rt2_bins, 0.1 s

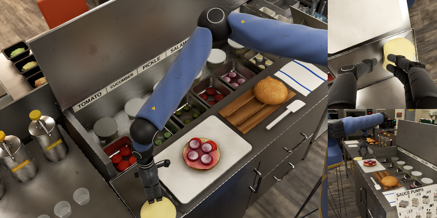R 727 210 162, -9 10 -99, -62 77 13, 23, tips 0 -24 177, 15 22 178, -15 22 178. Base. Camera 376 699 1369, 30 -56 -77, -92 -40 -7

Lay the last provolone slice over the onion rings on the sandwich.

0 128 128 121 125 125 128 215 128 128 128 128 128 128 128 128 128 128 128 128
